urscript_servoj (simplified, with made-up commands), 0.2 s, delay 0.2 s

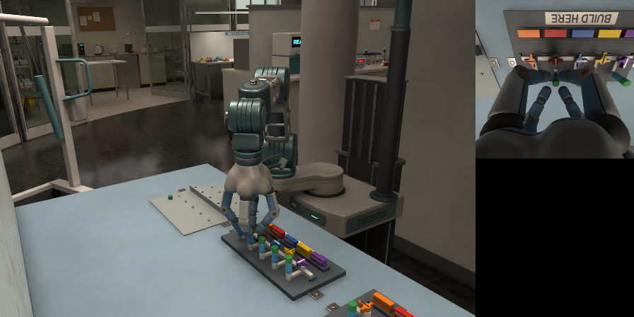R joints 14 -58 22 80 0 78 -2, 521 254 71, 0 0 -100, 68 73 0, 27, tips 0 -23 157, 23 0 157, 0 24 157, -23 0 157. Torso joints 497. Base. Camera 928 917 502, -47 -82 -32, -86 51 -3
servoj([0.2461, -1.0208, 0.3874, 1.3970, -0.0053, 1.3578, -0.0425])
rq_move(211)
set_thumb([0.000, -0.023, 0.157])
set_index([0.023, 0.000, 0.157])
set_middle([0.000, 0.024, 0.157])
set_ring([-0.023, 0.000, 0.157])
set_torso([0.497])
set_base([0.000, 0.000, 0.0000])

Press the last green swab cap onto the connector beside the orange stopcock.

servoj([0.2381, -0.9901, 0.3559, 1.3553, -0.0089, 1.4305, -0.0617])
rq_move(212)
set_middle([0.000, 0.024, 0.158])
set_base([0.000, 0.000, 0.0006])
